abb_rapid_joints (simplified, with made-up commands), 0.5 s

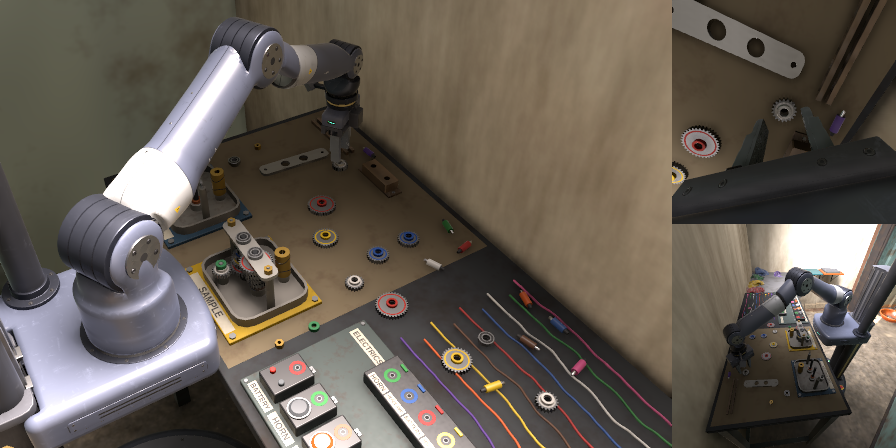R joints -27 72 39 0 69 81, 631 296 49, 0 1 -100, 81 59 0, 45. Torso joints 585. Base. Camera -48 -752 939, 40 63 -67, 85 -53 1
MoveAbsJ [-27.2,72.1,38.9,0.3,68.8,80.9], v10, fine, tool0;
g_MoveTo 44.9;
Set_torso [585.3];
Set_base [0.0,0.0,0.0];

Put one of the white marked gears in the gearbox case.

MoveAbsJ [-27.3,73.8,38.6,0.4,67.4,81.0], v40, fine, tool0;
Set_base [-0.1,-0.1,0.0];
